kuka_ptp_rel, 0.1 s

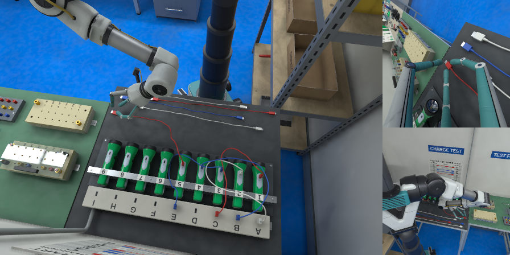R joints -14 64 -42 121 27 -110 -6, 151 -527 841, -36 -62 -70, 37 59 -71, 24, tips 0 -18 200, 17 9 200, -16 9 200. Torso joints 518. Base. Camera 668 -429 1594, -39 16 -91, 40 92 0

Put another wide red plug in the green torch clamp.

GRIP(24.4)
